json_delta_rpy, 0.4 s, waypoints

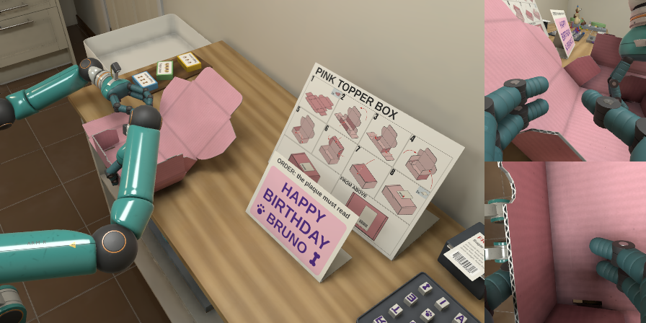R 514 -61 31, -22 31 -93, 97 -4 -24, 48, tips 0 -32 145, 12 30 147, -12 36 145. L 642 97 104, 23 -97 -10, -96 -24 11, 29, tips 0 24 146, 12 -23 146, -12 -23 147. Base. Camera 282 -934 912, 41 60 -69, 83 -56 0

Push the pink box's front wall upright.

{"right": {"position": {"x": -1.4, "y": -1.2, "z": -6.8}, "rotation": {"roll": -0.2, "pitch": 1.1, "yaw": -0.3}, "grip": 0.41, "thumb": {"thumb_x": 0.0, "thumb_y": -0.2, "thumb_z": -0.1}, "index": {"index_x": 0.0, "index_y": 2.1, "index_z": 0.0}, "middle": {"middle_x": 0.0, "middle_y": 5.6, "middle_z": 1.6}}, "left": {"position": {"x": 3.0, "y": -2.3, "z": -1.8}, "rotation": {"roll": -0.6, "pitch": -0.8, "yaw": -0.3}, "grip": 0.24, "thumb": {"thumb_x": 0.0, "thumb_y": -0.1, "thumb_z": -0.3}, "index": {"index_x": 0.0, "index_y": -0.4, "index_z": 0.2}, "middle": {"middle_x": 0.0, "middle_y": -0.4, "middle_z": 0.2}}, "base": {"forward": 0.0, "left": 0.1, "turn_left": 0.0}}
